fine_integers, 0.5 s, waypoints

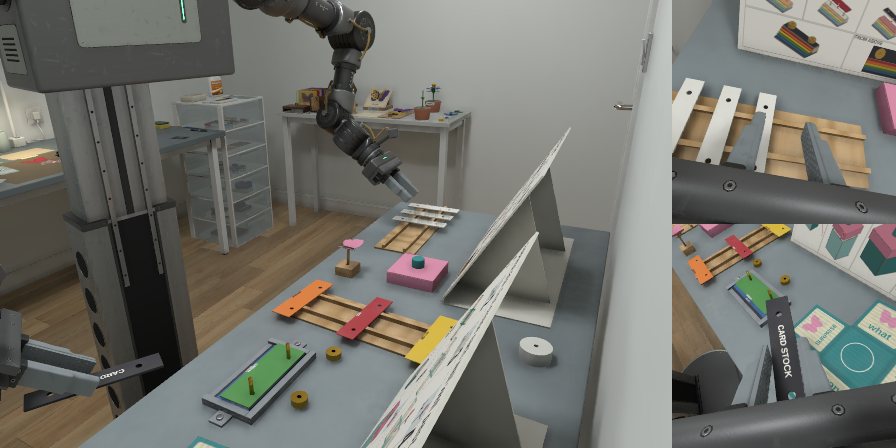R 472 -291 144, 21 76 -62, 96 -27 0, 27. L 272 559 95, 76 19 -62, 25 -97 0, 38. Base. Camera 990 -407 487, -66 65 -37, 71 70 -3
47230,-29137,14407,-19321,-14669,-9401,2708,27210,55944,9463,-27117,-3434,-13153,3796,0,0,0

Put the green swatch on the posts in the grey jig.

47246,-29174,14409,-19429,-14596,-9435,2245,26517,57874,6252,-27019,-3587,-13110,3796,0,1,10
